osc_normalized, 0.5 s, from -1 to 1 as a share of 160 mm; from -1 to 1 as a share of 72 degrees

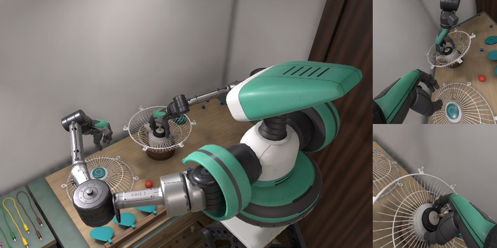R 542 -2 137, -1 0 -100, 99 16 -1, 64, tips 15 7 124, 24 86 125, 6 86 125, -10 41 63, -22 39 58. L 529 272 234, 0 1 -100, -50 87 1, 26, tips 15 -26 124, 24 -67 125, 6 -67 125, -10 -40 66, -21 -39 59. Base. Camera -349 637 1159, 56 -49 -67, -64 -77 4

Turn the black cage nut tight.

[-0.006, 0.001, 0.001, 0.000, -0.007, 0.597, -0.34, 0.000, 0.000, 0.000, 0.000, 0.000, 0.000, 0.000, 0.000, 0.000, 0.001, -0.001, 0.016, 0.000, 0.000, 0.000, 0.000, 0.000, 0.000, 0.000, 0.000, 0.000, 0.45, 0.000, 0.000, 0.000, 0.000, 0.000, 0.000, 0.000, 0.000, 0.000, 0.000, 0.000, 0.000, 0.000, 0.000, 0.000, 0.000, 0.000, 0.000]
